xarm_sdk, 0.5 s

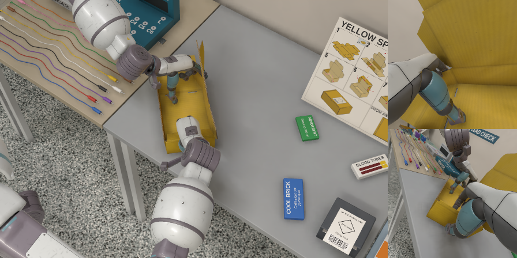R 643 -83 48, 9 23 -97, 24 94 24, 26, tips 22 32 153, 21 100 155, 9 55 79. L 736 123 35, 26 -15 -95, -93 -29 -21, 78, tips 22 10 151, 22 -121 155, 9 -55 93. Base. Camera 326 -899 1483, 21 50 -84, 92 -39 0
right.set_servo_cartesian([643.1, -82.6, 48.5, 165.9, 1.9, 165.5])
right.set_gripper_position(184)
right.move_thumb(21.6, 31.5, 152.7)
right.move_index(21.3, 100.1, 154.6)
right.move_middle(8.7, 55.4, 79.2)
left.set_servo_cartesian([736.1, 123.1, 34.9, -167.4, -12.6, -75.5])
left.set_gripper_position(554)
left.move_thumb(22.4, 10.1, 150.9)
left.move_index(22.3, -121.1, 154.7)
left.move_middle(8.7, -54.7, 92.6)
base.move(0.0, 0.0, 0.0)

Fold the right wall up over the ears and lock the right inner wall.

right.set_servo_cartesian([644.4, -83.3, 21.4, 167.5, 0.1, 165.5])
right.set_gripper_position(102)
right.move_thumb(21.9, 38.0, 151.9)
right.move_index(21.6, 92.8, 154.2)
right.move_middle(8.5, 54.0, 88.0)
left.set_servo_cartesian([739.1, 122.5, 18.3, -166.2, -11.7, -76.5])
left.set_gripper_position(446)
left.move_thumb(19.3, 8.1, 151.6)
left.move_index(22.5, -111.1, 156.7)
left.move_middle(7.7, -54.7, 94.6)
base.move(0.0, 0.1, 0.0)
